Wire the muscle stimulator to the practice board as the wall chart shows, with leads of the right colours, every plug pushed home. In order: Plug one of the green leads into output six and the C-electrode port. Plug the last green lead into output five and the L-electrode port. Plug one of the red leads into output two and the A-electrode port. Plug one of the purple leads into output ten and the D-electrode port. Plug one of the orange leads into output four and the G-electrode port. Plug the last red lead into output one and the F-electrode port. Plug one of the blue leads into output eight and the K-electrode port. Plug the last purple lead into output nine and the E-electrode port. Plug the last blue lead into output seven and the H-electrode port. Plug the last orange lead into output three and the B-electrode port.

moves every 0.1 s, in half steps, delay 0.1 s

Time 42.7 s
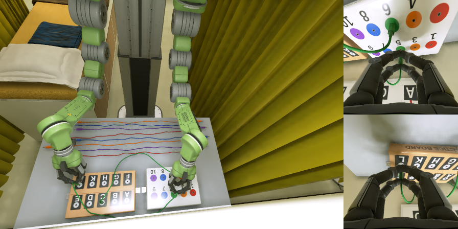C557 R430687284508590457598500519000t518497645i518506646m482508647r482493647e429660382 L535682276492588453599500484000t518504645i518495645m482492647r482508647e534649379

R502510502 L500510502
R502508502 L499508504
R499508504 L499506504
R499506504 L502506502
R500504502
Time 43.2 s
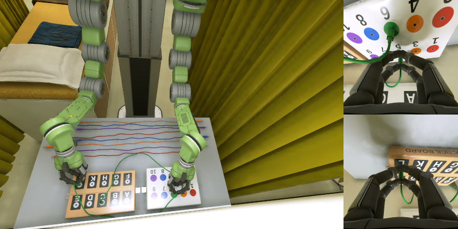C557 R431690284508590457598500519000t518497645i518506646m482508647r482493647e429661383 L535685276492588453599500484000t518504645i518495645m482492647r482508647e534651380

hold
L500500502
hold
L500502502
R500508502 L500508502
R500516502 L500514502
R500522502 L500518500
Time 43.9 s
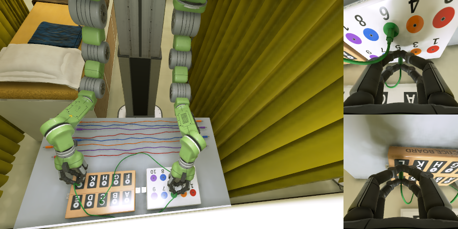C557 R431691284508590457598500519000t518497645i518506646m482508647r482493647e429662383 L535686276492588453599500484000t518504645i518495645m482492647r482508647e534651380

R500524500 L500524500
R500526500 L500524498
R500532500 L502530500
R500538498 L500536500
R500538498 L500538500
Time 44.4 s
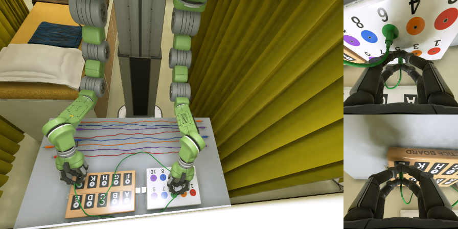C557 R431693284508589455598500519000t518497645i518506646m482508647r482493647e429662384 L535688276492587451599500484000t518504645i518495645m482492647r482508647e534652381

R500536498 L500532498
hold
hold
R500524498t500531476i500455460m500452459r500547458 L500522498t500469476i500545460m500548458r500453458
R500514500t500517488i500471480m500468479r500531479 L500510500t500482489i500528481m500532479r500469479
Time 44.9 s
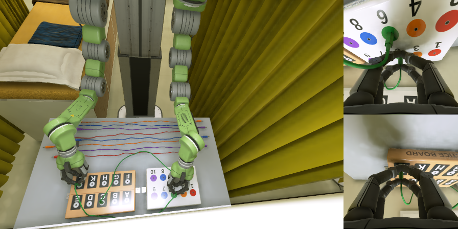C557 R431693284508588454598501519000t518497645i518506646m482508647r482493647e429663384 L535689276492586450599500484000t518504645i518495645m482492647r482508647e534652381

R500506500t500498499i500496497m500493496r500506496 L500502500t500501499i500503497m500506496r500494496
R500500502t500491502i500507501m500504500r500495500 L500496502t500508502i500492501m500496500r500505500
R499494504m500505500r500494500 L501492506m500495500
R498488508m500505501r500494501 L502486511m500495501r500506501
R497474516r500497501 L503474517r500503501
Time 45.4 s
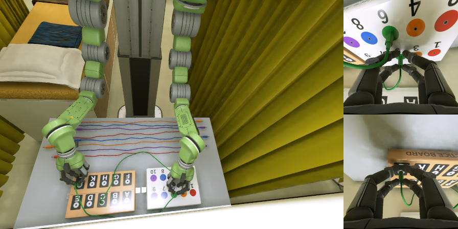C557 R431693284508590457598500519006t518489647i518511646m482512646r482488646e429663384 L535688277492588453599500484006t518511647i518489646m482488646r482511646e534652381

R497462524m500501500 L503460523m500499500r500501500
R496454528503496505500m500499500r500501500 L506446530503504497500m500501500r500499500
R495448525508490510500m500499500 L509436535508508491500m500501500
R493442523516480520500 L512432539519518479500
R491442523524472530500t500502500i500498500m500498500r500503500 L518436543529526469500
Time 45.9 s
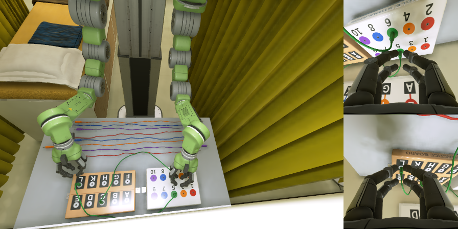C557 R429682290505592461597505524008t518488647i518512647m482513647r482487647e429660384 L537675284495590457598496480009t518512647i518488646m482487647r482513647e534650382

R489450522527468536500t500504498i500495498m500495498r500505498 L521450545532530466500
R485464521529466539500t500511496i500485494m500485494r500515494 L524470550532530464500
R480480524529466539500t500501500i500499500m500499500r500501500 L530480553532532464500
R476494528529466537500t500497502i500503502m500503502r500497502 L531488556532532464500
R471504529529466537500 L531492558533532462500
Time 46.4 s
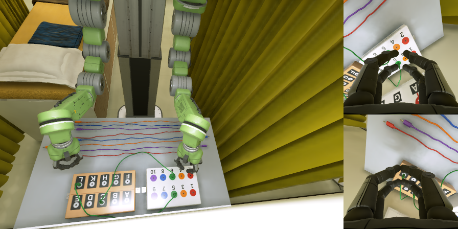C557 R424673297482597483580525555000t518492646i518507645m482507645r482493645e433647377 L544666297516597481583477450009t518512647i518488646m482487647r482512647e532637379

R469510528527466538500 L529496557535530462500
R469514528527468538500 L525504554534530464500
R472514527529468537500 L522512550532532464500
R472516527529466537500 L518522549533532462500
R472516527527466538500 L513532546533530462500
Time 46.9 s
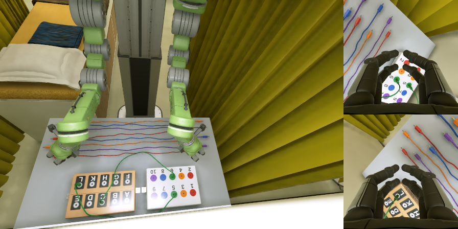C557 R415676304452588497548529583004t518490647i518510647m482510647r482490647e436642379 L552666311545589500556472422009t518512647i518488646m482487647r482512647e528632385

R471516529527468538500 L509538545532530464500
R472516527527466536500 L507542544532532464500
R474522525527466536500 L507546542532532464500
R477528522527468538500 L508550540530530463500e487528532
R477538513527468536500 L513560535530528465500
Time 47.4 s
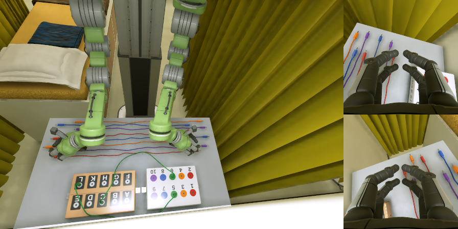C557 R407680310426567497511516598004t518490647i518510647m482510647r482490647e438647386 L555677323573568506522485404009t518512647i518488646m482487647r482512647e523638394

R476548505524470534500 L518568528527528469500
R479550502515480524500 L521568519519520477500
R484542501506490511500 L521556508508508490500
R487526501 L518538504503502497500
R493514503500498500500 L509520504
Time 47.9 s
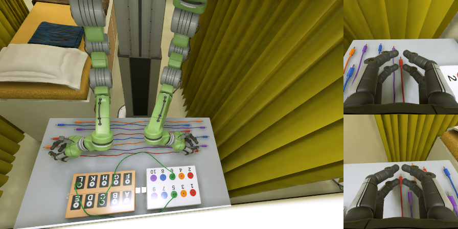C557 R401691311414550492491501600004t518490647i518510647m482510647r482490647e439654391 L560692328586550503504500400009t518512647i518488646m482487647r482512647e522646400

L503506503
R499500504500500500500 L502502502
R500498502
hold
L500498502
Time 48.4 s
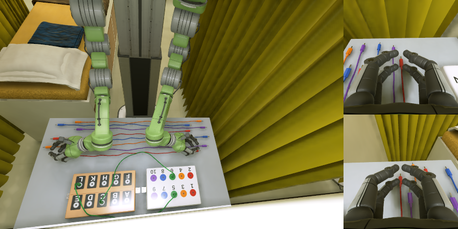C557 R400693311414550491490500599004t518490647i518510647m482510647r482490647e438654392 L561695328586550503504500400009t518512647i518488646m482487647r482512647e523648400

hold
R498500502 L500500502
R482502500 L502510500500498500500
R467508499 L502518498500494500500
R470516496 L503522497500492500500
R480524496 L503524497500492500500
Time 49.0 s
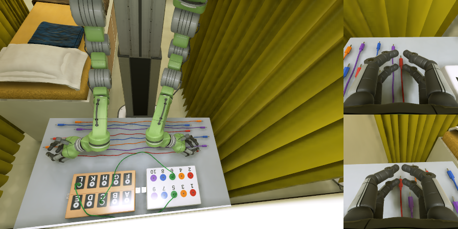C557 R397694311414550491490500599004t518490647i518510647m482510647r482490647e437655392 L561697328586550505506500400009t518512647i518488646m482487647r482512647e522648398

R492528498 L506524499
R500528502 L510524502
R502520502 L511518504
R501518504 L511510504
R501514504 L507504504
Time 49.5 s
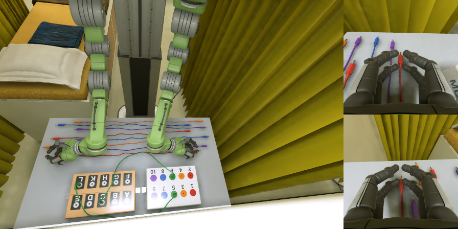C557 R394701310414550491490500599004t518490647i518510647m482510647r482490647e437657390 L563703327586550508509500400009t518512647i518488646m482487647r482512647e523650395

R500512500 L506502501t500497500i500502500m500503500r500497500
R502506492 Lt500494500i500505500m500505500r500495500
R501502484t500498500i500503500m500501500r500498500
R502502480r500498499 Lt500494500i500505500m500505500r500495500
R502498480m500500499 Lt500497500i500505500m500500499r500500499
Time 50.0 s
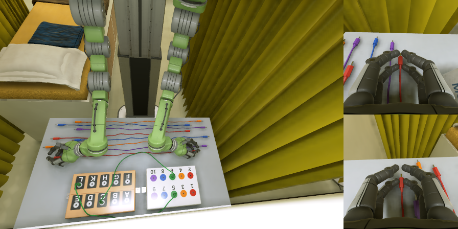C557 R394703309414550491490500599004t518490647i518510647m482512647r482489647e437657388 L564704327586550508509500400002t518508647i518490647m482489647r482510647e523650395

R502488488 L502498502t500494497i500508496m500510495r500490495
R502478498 L501492504t500497498i500505497m500507497r500494497
R512470502 L499482504t500496498i500506497m500508498r500493498
R521470507 L497474503t500492497i500510496m500512496r500488496
R527474508 L493466503t500492496i500512495m500514495r500487495
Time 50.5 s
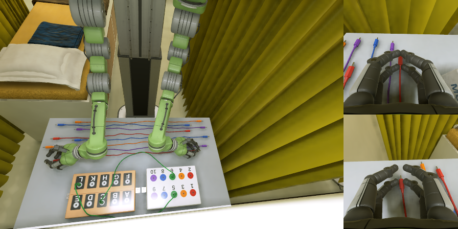C557 R396700305414550491490500599009t518488647i518513647m482512646r482487646e438655386 L565702327586550508509500400000t518505647i518493646m482491647r482509646e523650396

R529478506 L490462500t500491496i500513495m500515494r500485494
R523486505 L488466499t500491496i500514494m500516493r500485493
R518490504 L490474500t500490495i500515493m500517492r500483492
L494484501t500489494i500517492m500518491r500482491
R503498503 Lt500488494i500518491m500519490r500481490
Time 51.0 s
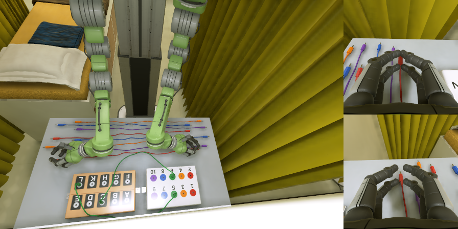C557 R402695306414550491490500599009t518488647i518513647m482512646r482487646e440654387 L562694327586550508509500400000t518504647i518493646m482492647r482508647e522647396

Lt500487493i500519490m500520489r500479489
Lt500486493i500520490m500522489r500478489
R500498502 Li500521489m500523488r500477488
Lt500485492i500522488m500524487r500476487
R499502504500498500500 Lt500484491i500524487m500525486r500475486
R495520505500488500500 Lt500483491i500525486m500526485r500474485
R491536506500478500500 Lt500482490i500526485m500527484r500472484
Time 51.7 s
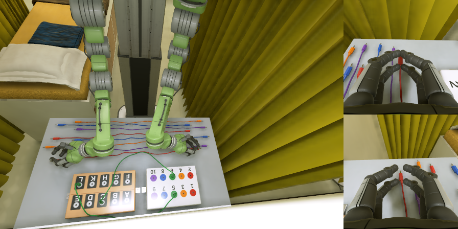C557 R402695306414550491489500599009t518488647i518513647m482512646r482487646e440654387 L562693327586550508509500400000t518504646i518494646m482492647r482508647e522646396

R489536506500484500500 Lt500482489i500527484m500529483r500471483
R489528504 Lt500481489i500528483m500530482r500470482
R490518500 Lt500480488i500529482m500531481r500469481
R492512498 Li500530481m500532480r500468480
R494504499 Lt500479487i500531480m500533479r500467479
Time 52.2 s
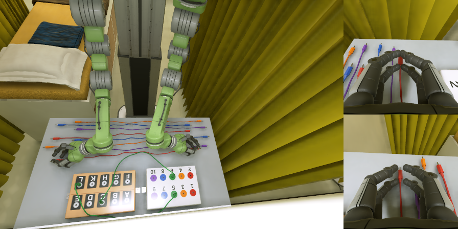C557 R400703307415550482479500598009t518488647i518513647m482512646r482487646e438658392 L562693327586550508509500400000t518504646i518494646m482492647r482508647e522646396

R495504503r500500501 Lt500478487i500532479m500534478r500466478
R495504503m500500501 Lt500477486i500533478m500535477r500465477
L500498502t500477485i500534477m500536476r500464476
Lt500476485i500535476m500537475r500463475
Rt500504500i500497500m500498501r500502501 Lt500475484i500536475m500538474r500462474
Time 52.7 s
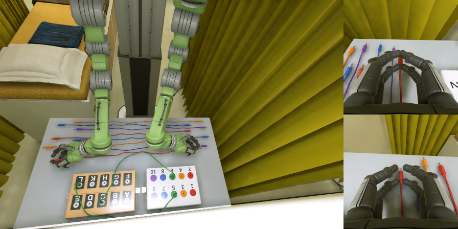C557 R399704306415550482479500598009t518488647i518513647m482512646r482488646e438658392 L562693327586550508509500400000t518503646i518494646m482492647r482508647e522646396

Rt500506499i500495500m500496500r500504500 Lt500475483i500537473m500539472r500461472
Rt500506500i500495500m500495500r500505500 Lt500474482m500540471r500460471
Rt500505500i500495500m500494500r500506500 Lt500473482i500538472m500540470r500460470
Rt500500499i500499499m500498499r500502499 Lt500473482i500539471m500541469r500459469
Rt500505497i500492496m500491496r500509496 Lt500472481i500540470m500542468r500458468
Rr500509495 Lt500471480i500541468m500543466r500457466
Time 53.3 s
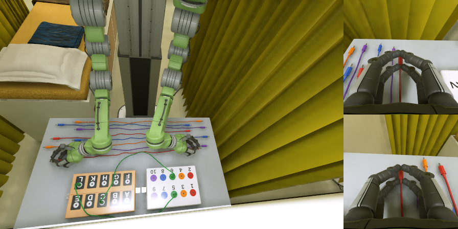C557 R399704306415550482479500598000t518494646i518508647m482510647r482491647e438658392 L562693327586550508509500400000t518503646i518494646m482492647r482508647e522646396

R499500504t500506498i500491497m500489496r500511496 Lt500471479i500542467m500544465r500456465
R499494504t500507497i500490496m500488495r500512495 Lt500470478i500542466m500544464r500456464
R501484504t500507497i500489496m500487495r500513495 Li500543465m500545463r500455463
R503474505t500508497i500488495m500486494r500514494 Lt500469477i500544464m500546462r500454462
R507466504t500509496i500487494m500485493r500515493 Lt500469476i500544462m500547460r500454460
R509462504t500510495i500485493m500484492r500516492 Lt500468476i500545461m500547459r500453459
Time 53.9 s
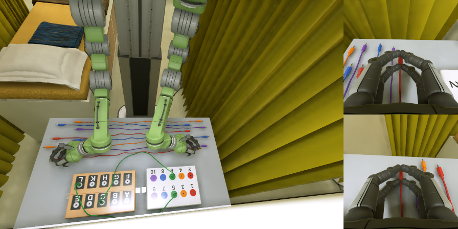C557 R399701306415550482479500598000t518495646i518506646m482509647r482492647e437658393 L562693327586550508509500400000t518503645i518494646m482492647r482508647e522646396

R511464504t500511494i500484492m500482491r500517491 Lt500467475i500546460m500548458r500452458
R511472504t500512494i500483491m500481491r500519491 Li500546459m500548457r500452457
R507486504t500512494i500482491m500480490r500520490 Lt500467473i500547457m500549455r500451455
R502494502t500513493i500481489m500479489r500521489 Lt500466473i500548456m500550454r500450454
Rt500514493i500479489m500478488r500522488 Lt500465472i500548455m500550453r500450453
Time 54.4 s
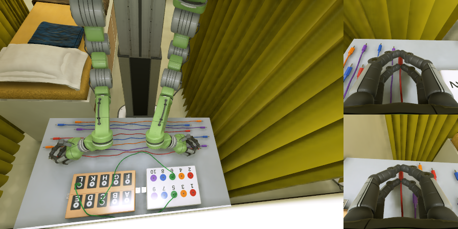C557 R401694307415550482479500598000t518495646i518506646m482508647r482492647e438656393 L562693327586550508509500400000t518503645i518494646m482492647r482508647e522646396

Rt500515492i500478488m500476487r500523487 Li500549454m500551452r500449452
Ri500477487m500475486r500525486 Lt500465471i500549453m500551451r500449451
R504490501498502498500t500516491i500476486m500474485r500526485 L500494502498496502500
R509476498493506492500t500517491i500475486m500473485r500527485 L500484500492492507500
R516454493487516483500t500518490i500474485m500472484r500528484 L502472498485486513500
R525432489481526473500i500473484m500471483r500529483 L505460497475476521500
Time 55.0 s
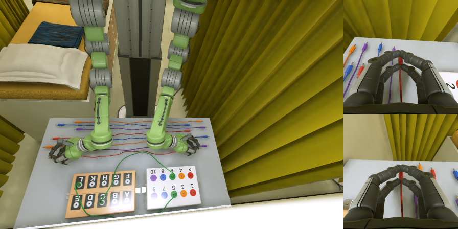C557 R403690306417553483483504598000t518496646i518506646m482508647r482492647e438655393 L562691326584553509513497401000t518502645i518494646m482492647r482508647e522646396

R534424487476532466500t500519489i500472483m500470482r500530482 L503452497467470528500
R538430486475534462500t500520488i500471481m500469480r500531480 L503452497467468532500
R540438484476536460500t500521488i500470481m500468480r500532480 L503456497467466532500
R543444481476536460500t500521487i500469480m500467479r500533479 L503456495467466532500
R547448479475536462500t500522486i500468478m500466477r500534477 L501458494467468530500
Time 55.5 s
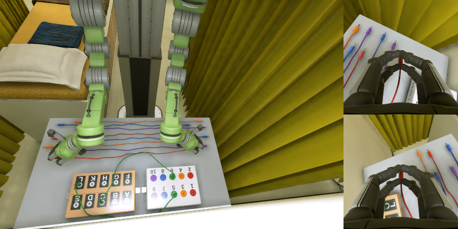C557 R413673302435575492518525595000t518496646i518506646m482508647r482492647e439644382 L562680325563577511544476413000t518502645i518494646m482492647r482508647e527640395

R549452482475534462500t500523486i500467478m500465477r500535477 L502462492465468529500
R551458480473534462500t500523485i500466476m500464475r500536475 L500464490465466529500
R556468479473536462500t500524484i500465475m500463474r500537474 L498464489467466532500
R560480476475536462500t500525484i500464474m500462473r500538473 L497466487467468532500
R565492475475534462500t500525483i500463473m500461472r500539472e502494482 L497466485465468529500
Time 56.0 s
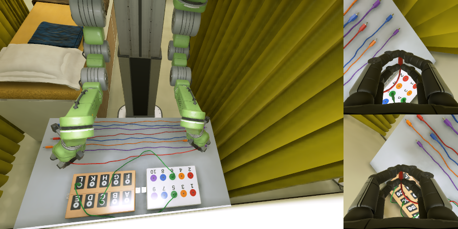C557 R426664296459591490554533578000t518496645i518506646m482508647r482492647e440635374 L561672322540592501572470438000t518502645i518494646m482492647r482508647e532638395

R569500474473534462500t500526483i500462472m500460471r500540471e501496496 L495468485465468529500e518506502
R571504474474534460500t500527482i500462471m500459470r500540470 L495468485467468532500
R571502472474534460500t500527481i500461470m500458468r500541468 L493468484467468532500
R572506470473534462500t500528480i500460469r500542467 L492474482467468530500
R578506468473534462500i500459468m500457466r500543466 L491480474465468529500
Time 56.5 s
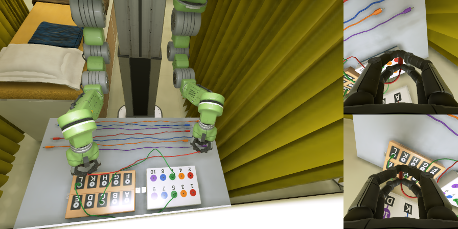C557 R448664287490596474587521544000t518497645i518506646m482508647r482492647e441638371 L559663316513596476595481476000t518502645i518494646m482492647r482508647e537641396

R588508463475534462500t500529479i500458467m500456465r500544465 L489486463465468531500
R595506457478528469500t500530479i500458466m500455464r500544464 L487492454472472527500
R600504454484518480500t500530478i500457464m500455463r500545462 L487496446482482517500
R591502458492508490500t500531477i500456463m500454461r500546461 L488500450492492507500
R571500466i500456462m500453460r500546460 L490500461495498503500
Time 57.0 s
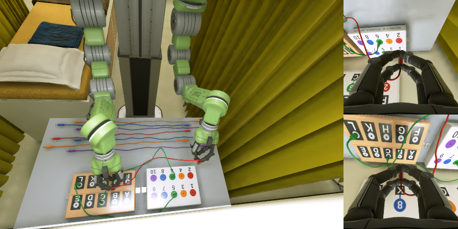C557 R470665277506591459598502520000t518497645i518506646m482508647r482492647e447644368 L556660305501590456600499501000t518502645i518494646m482492647r482508647e540649393

R545500479496500499500t500532476i500455461m500453459r500547459 L493500474
R527500489t500532475i500454460m500452458r500548458 L494498489
R511500498t500533474i500454458m500451456r500548456 L494498499
R504498501i500453457m500451455r500549455 L496496501
R500498502t500534473i500453456m500450454r500549454
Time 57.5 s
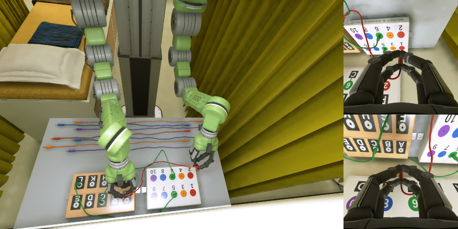C557 R482665271507590457598501518000t518497645i518506646m482508647r482492647e453640364 L554661298500589454600501502000t518502645i518494646m482492647r482508647e540649389

Rt500534473i500452455m500450453r500550453
Rt500535472i500452454m500450452r500550452
hold
L500498502
hold
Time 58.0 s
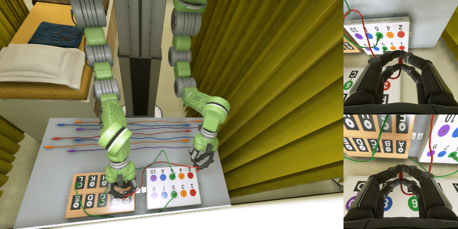C557 R482665270507590457598501519000t518497645i518506645m482508647r482493647e453640364 L554661297500589454600501501000t518502645i518494646m482492647r482508647e540648388

hold
R498516502500500498500 L498512502502500498500
R498534500 L498530502504500499500
R498550500500500498500 L498548502
R498556502 L498558502502500500500
R497562503e496534507 L499560504e499512506
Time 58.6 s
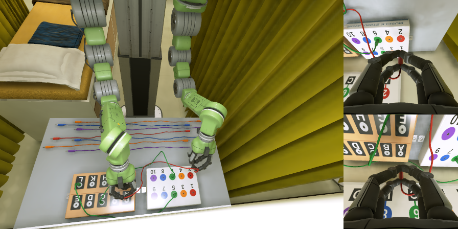C557 R482672270508590457598500519000t518497645i518506645m482508647r482493647e453643365 L554667297501590456600500501000t518502645i518494646m482492647r482508647e540651389

R497560503e498520502 L499558504e496526518
R499550504 L499550504
R499538504 L498538502
R499526504 L497526503
R498516502 L499516504
